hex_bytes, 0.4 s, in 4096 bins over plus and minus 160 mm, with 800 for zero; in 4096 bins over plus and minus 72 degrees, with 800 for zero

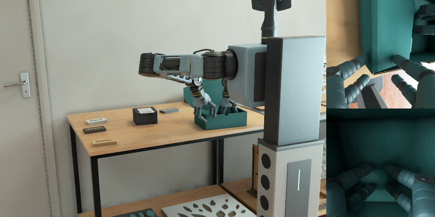R 335 529 1912, 0 100 6, -96 2 -27, 16, tips 19 -20 129, 19 12 128, -19 16 130, -19 -17 130. L 214 470 1786, 36 90 25, 88 -41 24, 36, tips 19 26 131, 19 -26 131, -19 -26 131, -19 26 131. Base. Camera 545, -1 23 97, 100 3 0

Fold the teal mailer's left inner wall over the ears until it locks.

7FE7F68027FD800800D9A80080F7FC8007E47F08007EE7FB8008227F47F67B3983A12821855ADC8008008008008008008008467FE8007B3801800800800
